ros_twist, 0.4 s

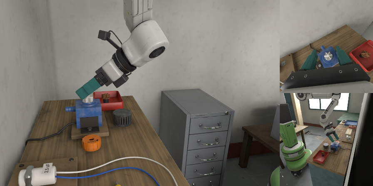R 780 -147 897, 71 -32 -62, -40 -92 1, 62. Camera 789 489 1100, -23 -92 -32, -97 24 2

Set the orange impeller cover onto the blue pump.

twist: {linear: {x: 0.002, y: 0.091, z: 0.020}, angular: {x: -0.47, y: 0.74, z: 0.74}}
gripper: {position: 0.062}
